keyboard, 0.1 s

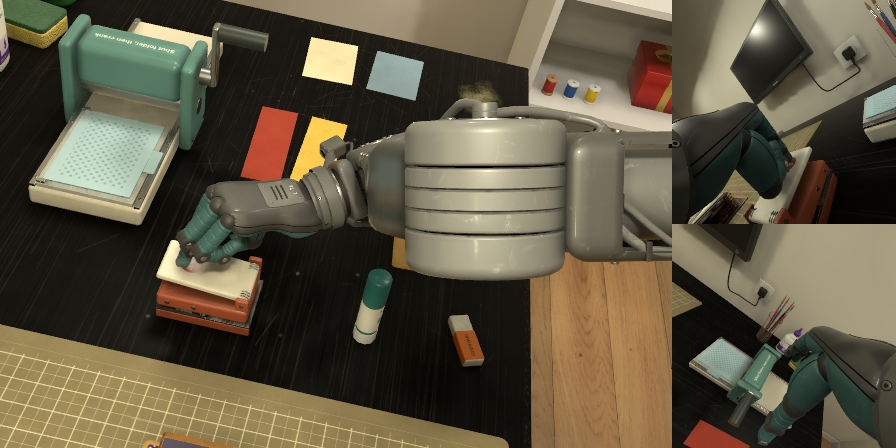R -38 428 865, -1 100 -1, -99 -1 11, 96, tips 15 -12 123, 21 106 124, 4 106 125, -13 107 122. L -51 654 589, -57 78 -24, 72 62 31, 0, tips 21 -44 80, 17 -50 125, 6 -43 75, -10 -40 66. Camera 1469, 11 70 71, 99 -15 0

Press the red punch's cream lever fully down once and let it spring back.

L> d3 r13 s1 index 0 1 0
